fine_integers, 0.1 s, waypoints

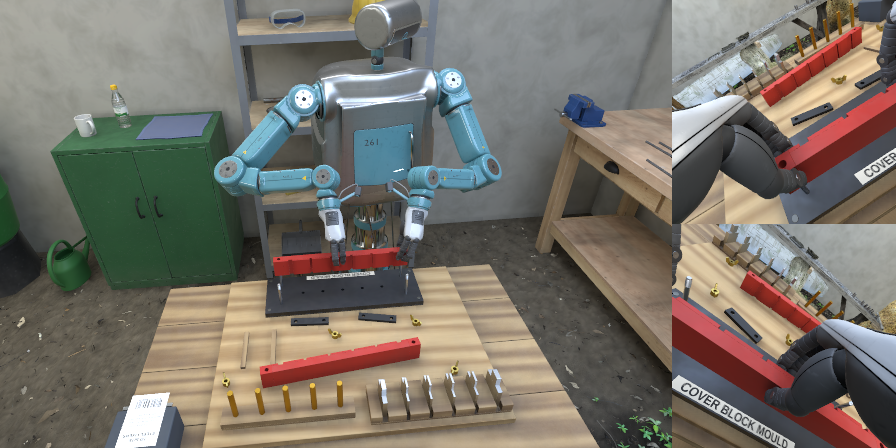R 410 -227 972, 5 7 -100, 97 -23 4, 17, tips 14 30 124, 21 61 125, 4 62 125. L 446 -64 972, -6 -30 -95, -98 22 -1, 16, tips 15 -22 124, 19 -53 126, 5 -53 125. Base. Camera 1318 -456 1716, -81 20 -56, 25 97 -3
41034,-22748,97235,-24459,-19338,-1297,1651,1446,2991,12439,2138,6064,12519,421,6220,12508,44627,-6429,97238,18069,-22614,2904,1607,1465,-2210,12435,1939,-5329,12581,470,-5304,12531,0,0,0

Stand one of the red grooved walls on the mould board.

40943,-22667,94171,-24447,-19377,-1278,205,2014,5595,11515,2013,4517,11880,452,5316,12107,44552,-6360,93835,18067,-22574,2916,215,1733,-4779,11674,1938,-3534,11747,515,-4432,12132,-15,-21,0
